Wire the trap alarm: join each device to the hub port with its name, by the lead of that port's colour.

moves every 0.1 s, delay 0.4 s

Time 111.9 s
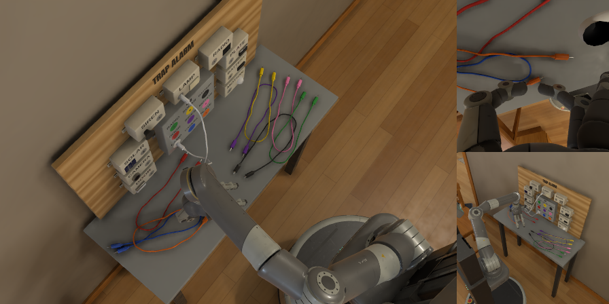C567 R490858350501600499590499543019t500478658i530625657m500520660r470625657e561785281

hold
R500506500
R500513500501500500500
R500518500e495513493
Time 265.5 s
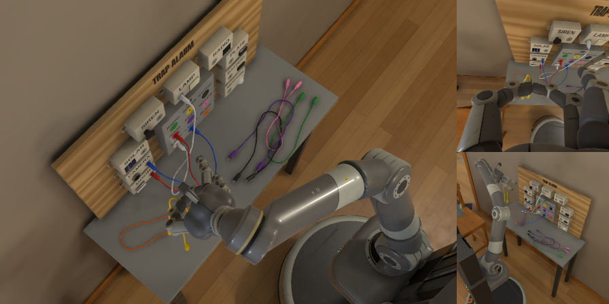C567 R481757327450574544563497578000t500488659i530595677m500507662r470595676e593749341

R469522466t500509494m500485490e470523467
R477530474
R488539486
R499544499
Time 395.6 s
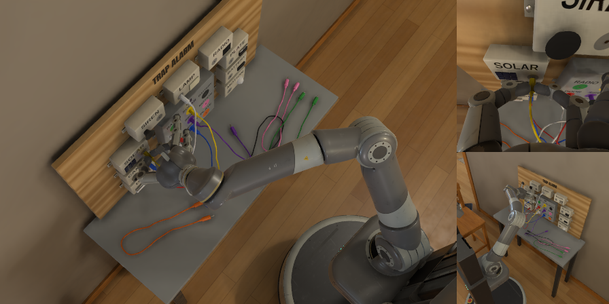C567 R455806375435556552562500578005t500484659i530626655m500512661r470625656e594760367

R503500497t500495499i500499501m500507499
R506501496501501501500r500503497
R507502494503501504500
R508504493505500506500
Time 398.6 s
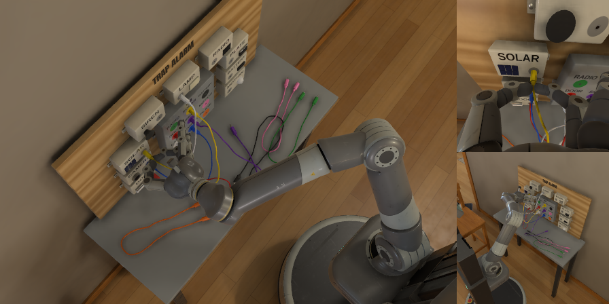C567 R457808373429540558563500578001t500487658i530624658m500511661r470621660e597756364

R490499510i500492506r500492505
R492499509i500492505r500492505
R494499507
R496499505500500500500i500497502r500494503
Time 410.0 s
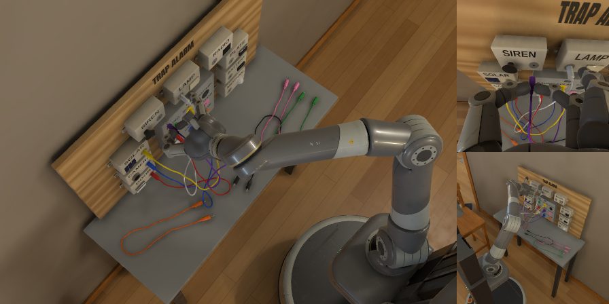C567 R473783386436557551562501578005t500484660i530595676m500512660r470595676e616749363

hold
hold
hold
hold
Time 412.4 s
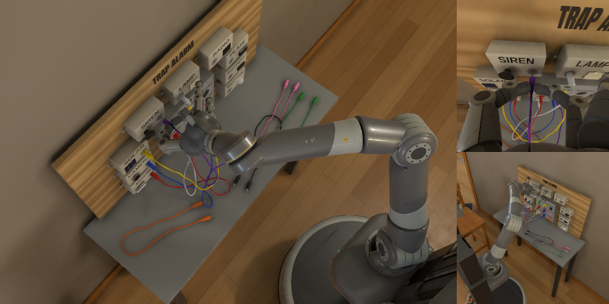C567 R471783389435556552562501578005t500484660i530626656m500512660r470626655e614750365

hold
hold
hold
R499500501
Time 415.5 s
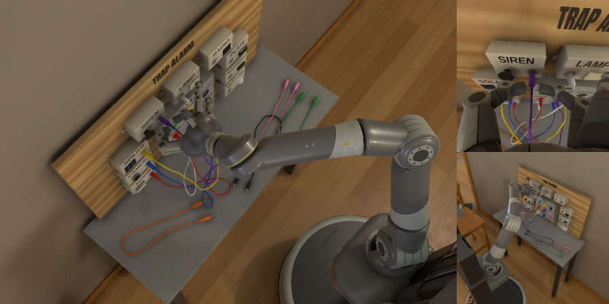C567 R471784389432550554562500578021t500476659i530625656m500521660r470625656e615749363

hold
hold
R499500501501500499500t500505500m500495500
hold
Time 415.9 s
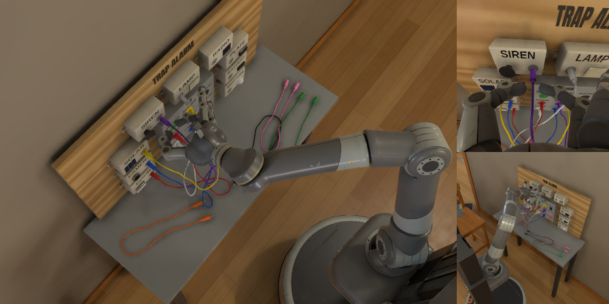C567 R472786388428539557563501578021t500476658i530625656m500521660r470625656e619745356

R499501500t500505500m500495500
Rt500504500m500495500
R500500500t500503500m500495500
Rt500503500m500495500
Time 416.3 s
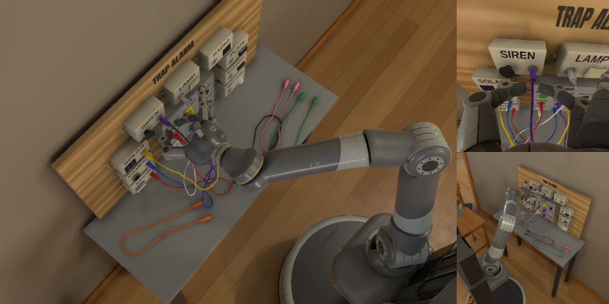C567 R471786388428539558562500578017t500478658i530625656m500519660r470625656e619746357

Rt500504500m500494500
Rt500504500m500494500
R498500502t500505500m500494500
R496500503t500505499m500494499
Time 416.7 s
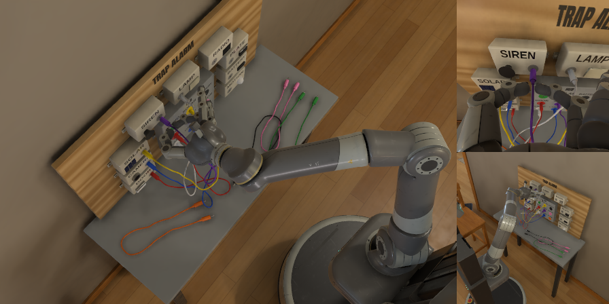C567 R471786388428539558563500578007t500483658i530625657m500513660r470625656e618746357

R494499504t500503498i500499501m500495497r500499501
R492499506t500508495i500496503m500486491r500494505
R491500508t500513492i500492506m500477485r500493506e492507511
R490500510t500514491i500493506m500474483r500492506
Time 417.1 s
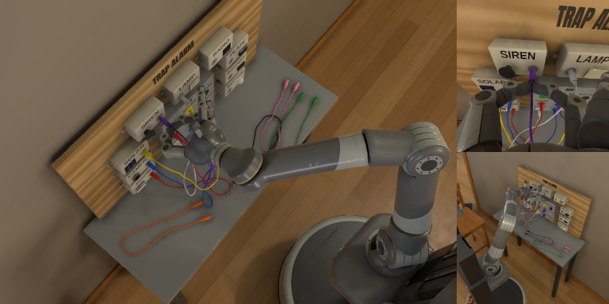C567 R471786388428539558562500578000t500485659i530625657m500509661r470625656e618746357

R489501511i500492506m500474484r500492506
R488501512t500514492i500492506r500492506
R488500512i500492506r500492505
R488500511i500492505r500492505
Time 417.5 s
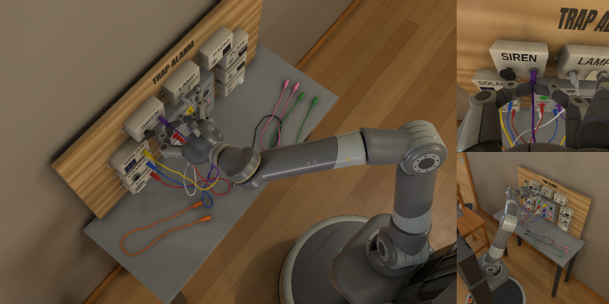C567 R470786388428539558562500578001t500486657i530619661m500511660r470620661e617747359

R491500507i500492505r500492505
R493500506i500492505r500492505
R496500504i500492504r500492505
R498500502r500492504
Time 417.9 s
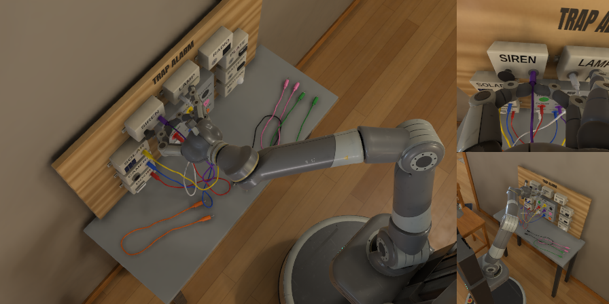C567 R469786389428539558562500578002t500486656i530611668m500511659r470609668e616748360

R498500501
Ri500496502
Rr500497501
hold
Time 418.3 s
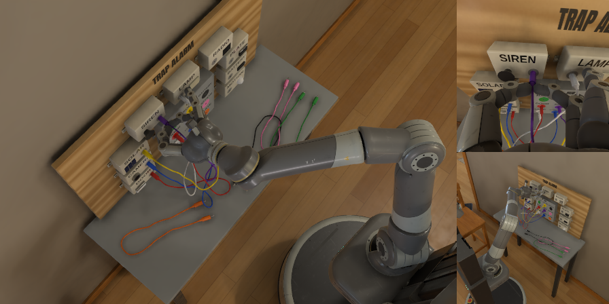C567 R469786389428539558563500578001t500486657i530600674m500510660r470600674e616747359

hold
hold
Re498505509
Re497509519
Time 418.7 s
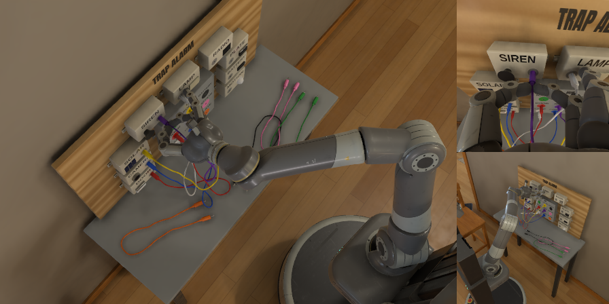C567 R469786389428539558563500578001t500486658i530595676m500510660r470595676e616747359

Re496513525
Re495515527
Re495517527
Re494518526
Re493519525
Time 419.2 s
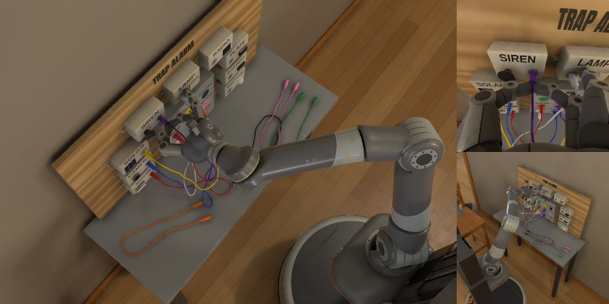C567 R469786389428539558563499578001t500486658i530595676m500510661r470594676e616749362

Re492520524
Re491521524
Re490522523
Re489523522
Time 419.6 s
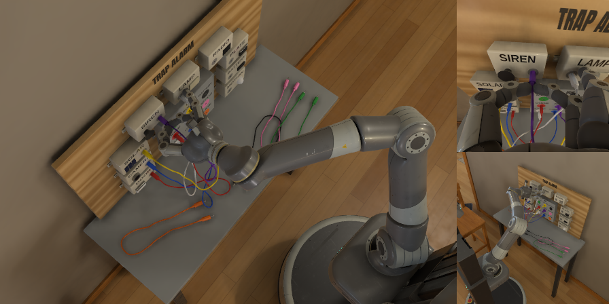C567 R469786389428539558563500578001t500486658i530595676m500510661r470594676e615755373

Re488524520
Re488524519
Re487525518
Re486526517
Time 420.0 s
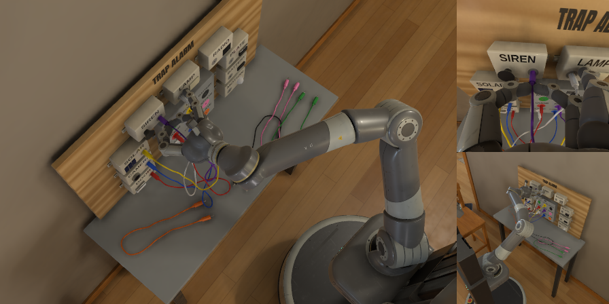C567 R469786389428539558563500578001t500486658i530595676m500510661r470594676e612764383

Re485526515
Re485526514
Re484527512
Re483528510
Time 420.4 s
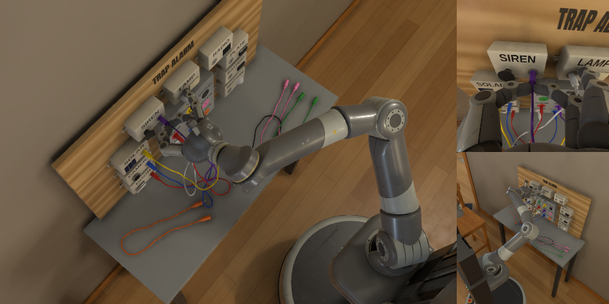C567 R469786389428539558563500578001t500486658i530595676m500510661r470594676e607774391

R498500501t500513491i500501499m500476484r500502499e486522507
Rt500507495i500511494m500487491r500512494e495507502
R499501500t500497499i500521487m500502497r500520489
Rt500492501i500522486m500510499r500523486
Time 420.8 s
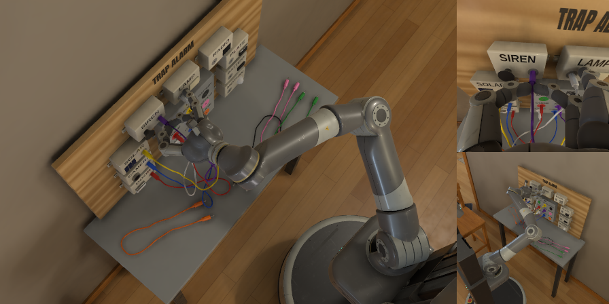C567 R469786389428539558562500578000t500486658i530595676m500510661r470594676e601785397

R500500499t500491501i500516489m500511500r500518487
Ri500510492r500511491
R505499496t500497500i500507495m500503501
R515497489r500505496
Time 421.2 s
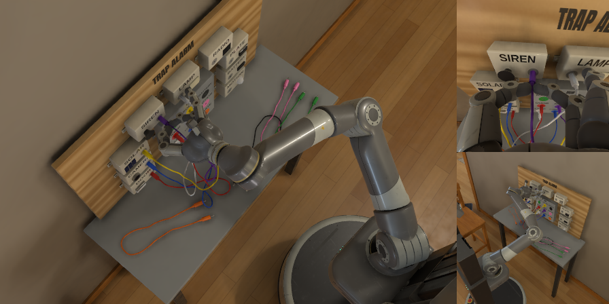C567 R469786389428539558563500578001t500486657i530605671m500510660r470605671e599789399

R526493480
R534489470499500498500t500501500r500503497e520477493
R538486464497500496500r500501499e520472488
R539482460495500492500e519465480
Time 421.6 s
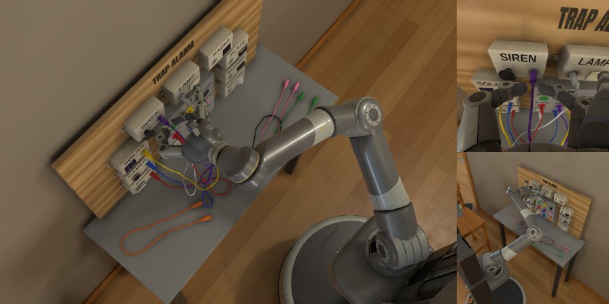C567 R470786388428539558562500578019t500478658i530622659m500520660r470621660e599789399

R536483455494501489500e513460471
R525492448493501488500e504461465
R512502443492501489500e493465461
R499511442493500490500e483471459
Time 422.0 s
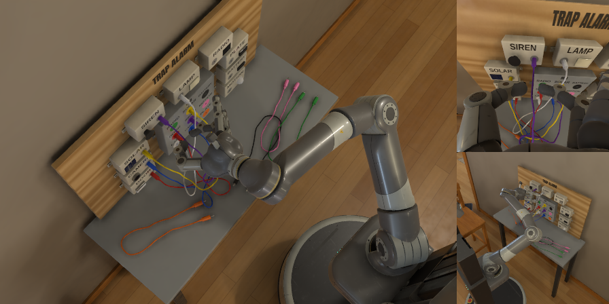C567 R484782376429541557562500578019t500478658i530625657m500520660r470625657e608779396

R489517442495500492500e475477459
R482521444495500493500e469484460
R478523448495500493500e469488460
R475525457494500493500
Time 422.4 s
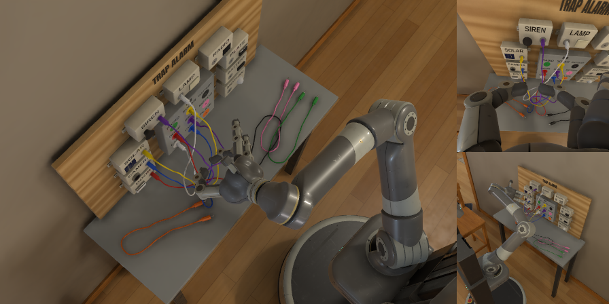C567 R496779355437557553563498578018t500478658i530625657m500520660r470625657e611764382

R473528464494500493500
R468535471493500492500e456516482
R463541476492500492500e451526487
R460547483492501492500e451532489
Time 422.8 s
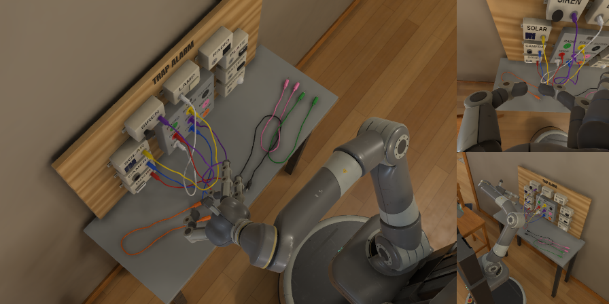C567 R489788330444567549563496577018t500478658i530625657m500520660r470625657e599755364

R460548488493501493500e454535490
R460549493493501493500e457538491
R460550497493501493500e460541490
R461551502493500493500e464542491
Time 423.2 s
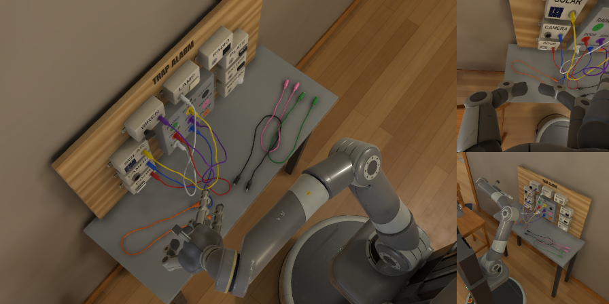C567 R476802316454578542564496577018t500478658i530625657m500520660r470625657e580761353

R462551507493500493500e467544491
R463551512493500494500e469544489
R463550515494500494500e473545484
R468541516495500495500
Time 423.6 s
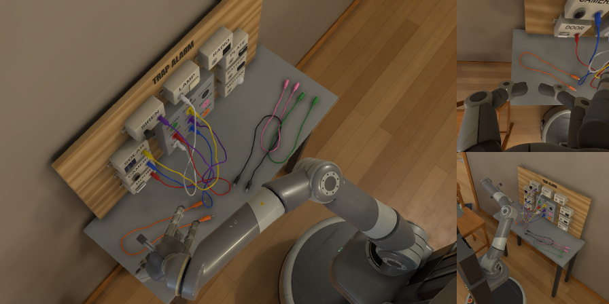C567 R459823312465587535565496576018t500478658i530625657m500520660r470625657e561777347

R473533516496500497500
R478527515497500498500
R482522513498500498500
R486517511499500499500
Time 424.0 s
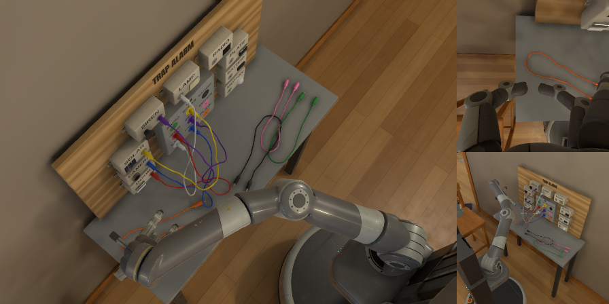C567 R443845315476593526565495576018t500478658i530625657m500520660r470625657e547796339

R492511509
hold
R499501502500500500500
hold
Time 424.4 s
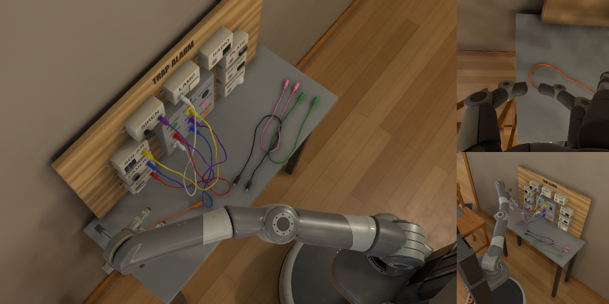C567 R433857320482596521565496576018t500478658i530625657m500520660r470625657e541809326

hold
R500500502
hold
hold
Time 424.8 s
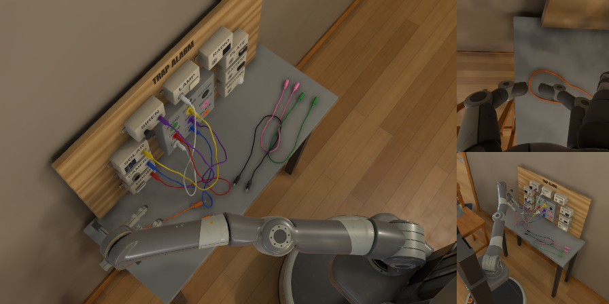C567 R431860323482596520565496576018t500478658i530625657m500520660r470625657e540813320

R500501501
R498506502
R496511504500500501500
R496516504
R496517506
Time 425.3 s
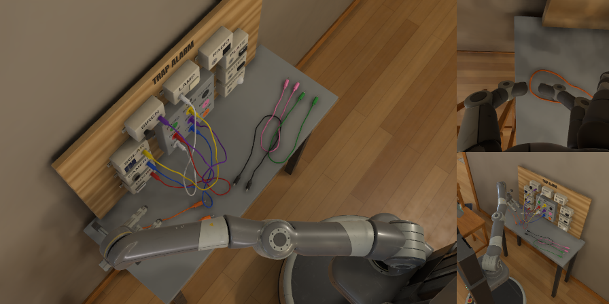C567 R431860323482596521565496576018t500478658i530625657m500520660r470625657e540813319

R496515502
R498511501
R499505502
hold
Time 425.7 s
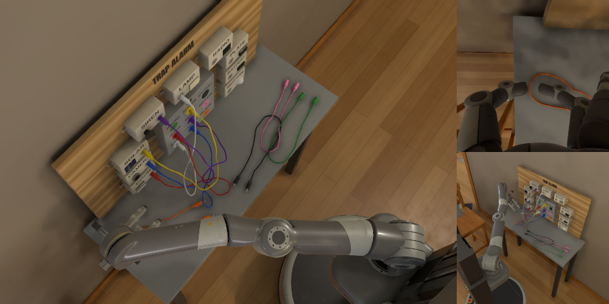C567 R430864324481596521565496576018t500478658i530625657m500520660r470625657e539815322

Rr500499501
hold
Rt500503501m500496500
Rt500504501m500495500
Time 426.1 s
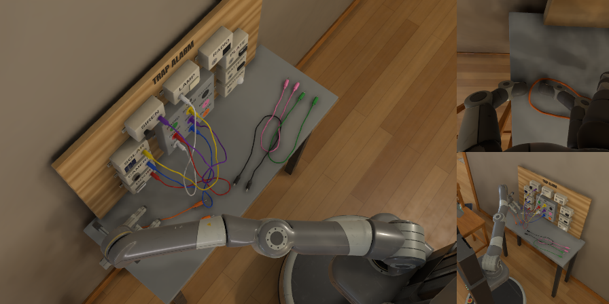C567 R429869325481596521565496576018t500479658i530625657m500520660r470626656e539817320

Rm500495500
Rt500504500m500495500
Rt500503500m500495500
Rt500503500m500495500
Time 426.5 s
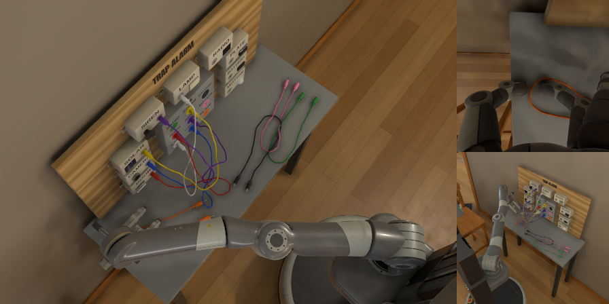C567 R429869325481596521565496576017t500479657i530625657m500519660r470626655e539818320

R500501501t500503500m500495500
Rt500504500m500495500
Rt500504500m500495500
Rt500504500m500494499
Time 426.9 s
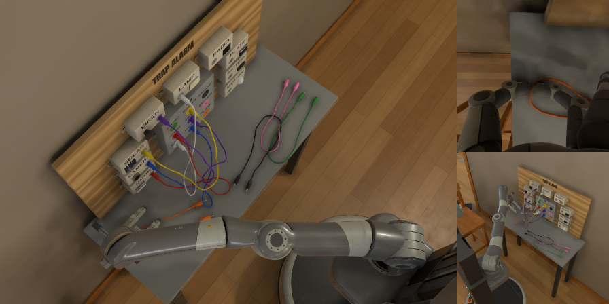C567 R429869325481596521565496576006t500484658i530625657m500513660r470626655e539818320

Rt500504500m500494499
Rt500505500m500498499
Rt500500499m500498498
Rt500503497i500497502m500492495r500498502
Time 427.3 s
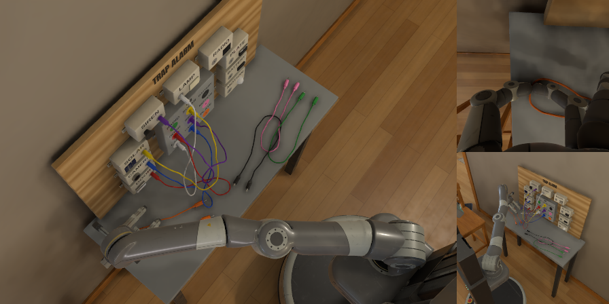C567 R429869325481596521565496576000t500487658i530625657m500509661r470626656e539817321

Rt500506496i500493506m500487493r500494505
Rt500508495i500493506m500484491r500492507
Ri500492506r500492507
Ri500492506
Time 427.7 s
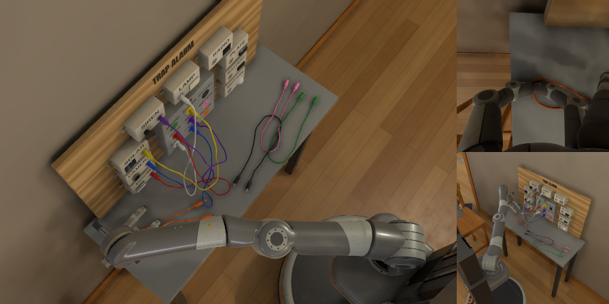C567 R429869325481596521565496576000t500489659i530625657m500508661r470625656e539817321

R498502499i500492506r500491507
Ri500492505m500485490r500490508
Ri500492505
Ri500492505r500492506
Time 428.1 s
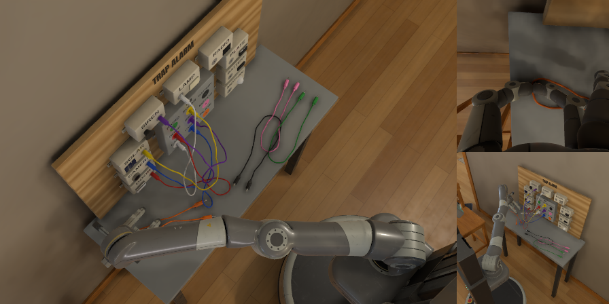C567 R429869325482596521565496576000t500489658i530617663m500507661r470624658e539817320

R497501498i500492505
R497493498
R498484498e502496490
R502474497499501502500i500499500r500492506e501487499
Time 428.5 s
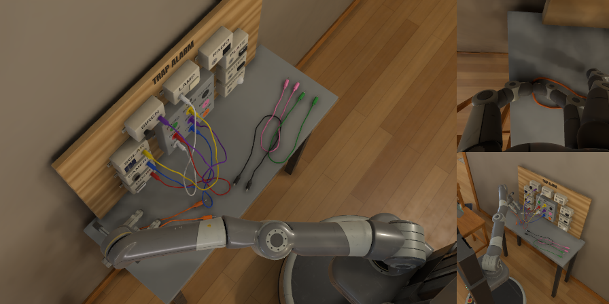C567 R429869325482596522565495576000t500489658i530607670m500507661r470622659e539817320

R505468497t500506496m500489493r500492505e504483508
R506470499501500502500t500505497i500499500m500490494r500492505
R508478498502500502500i500497501m500491495r500492505
R510482500502501502500m500490494r500492505
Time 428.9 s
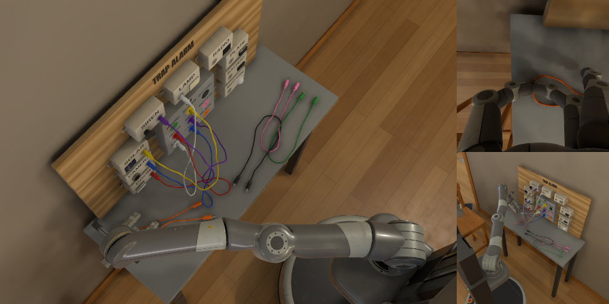C567 R429866325482596521565496576000t500489658i530599675m500507661r470616664e539817317

R512481499502501503500i500496501m500491495r500492505
R516479499503501504500t500504497i500498501m500492495r500491504
R520476499505501505500t500505497m500491494r500493503e515477533
R523473497506501506500t500506496m500490493r500495502e517475529
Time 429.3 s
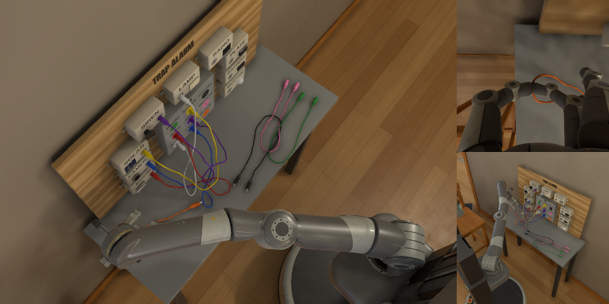C567 R432854324479595523566497575000t500489658i530597675m500507661r470607670e541809327

R524471496506500506500m500488493
R524469494506500506500t500507496m500487492
R522468492505500506500t500508495m500486491
R521468490505499505500t500509494m500485490
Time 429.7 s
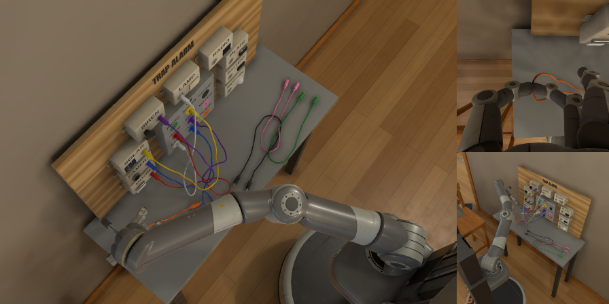C567 R438844323473592528567497574000t500488658i530595676m500507661r470596675e546799341

R520467489506498505500t500508495e516477501
R520467488506498505500m500486491e516479500
R519468488505497505500t500509494m500485490e517478500
R518467489505497505500t500508495e517479499
